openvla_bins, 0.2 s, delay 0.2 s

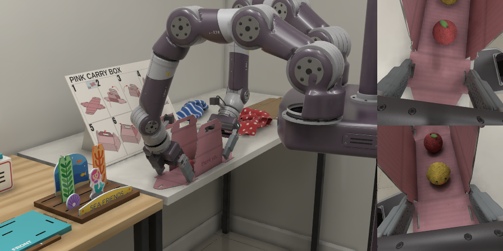R 73 80 1680, -40 82 -40, -84 -16 52, 92. L -39 134 1514, 31 66 68, 83 16 -54, 92. Base. Camera 561, 0 -96 -27

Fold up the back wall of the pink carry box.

128 128 128 128 128 128 249 124 128 122 107 124 141 249 128 128 128
